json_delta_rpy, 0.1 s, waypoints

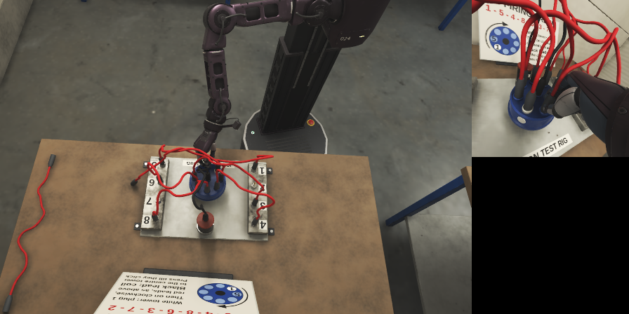R 389 -561 963, 41 8 -91, 54 -83 17, 9, tips 10 31 104, 18 53 108, 3 54 109, -8 33 55, -18 33 50. Base. Camera 894 -685 2069, -41 18 -90, 23 97 8

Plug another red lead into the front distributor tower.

{"arm": {"position": {"x": -0.7, "y": -0.3, "z": 1.6}, "rotation": {"roll": 1.1, "pitch": 0.5, "yaw": 0.2}, "grip": 0.00, "thumb": {"thumb_x": 2.2, "thumb_y": 23.2, "thumb_z": -10.2}, "index": {"index_x": -0.1, "index_y": -11.9, "index_z": -3.0}, "middle": {"middle_x": 0.8, "middle_y": -16.1, "middle_z": -6.3}, "ring": {"ring_x": -0.1, "ring_y": 0.1, "ring_z": -1.0}, "little": {"little_x": 0.0, "little_y": 0.1, "little_z": -0.6}}, "base": {"forward": -0.1, "left": 0.7, "turn_left": 0.0}}
